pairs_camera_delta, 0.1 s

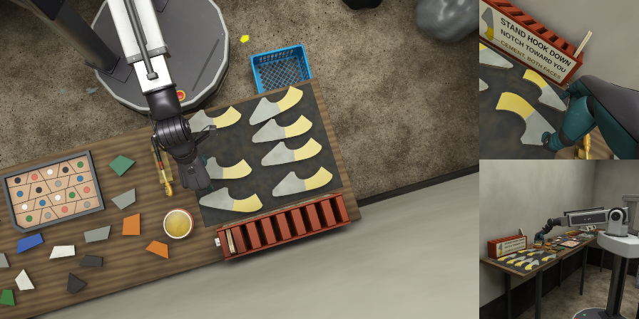R -90 44 1256, 14 4 99, 23 97 -7, 45, tips 15 4 122, 15 91 122, 6 36 86, -9 31 78, -18 32 70. Base. Camera 2144, 0 -9 -100

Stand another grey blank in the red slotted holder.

position x=-17 y=-15 z=+27 rotation rx=+1.0 ry=+7.2 rz=+0.9 grip=+1 thumb thumb_x=+0 thumb_y=+1 thumb_z=+0 index index_x=+0 index_y=+1 index_z=+0 middle middle_x=+0 middle_y=+0 middle_z=+0 ring ring_x=+0 ring_y=+0 ring_z=+0 little little_x=+1 little_y=-1 little_z=+0 | base forward=+0 left=+0 turn_left=+0.0
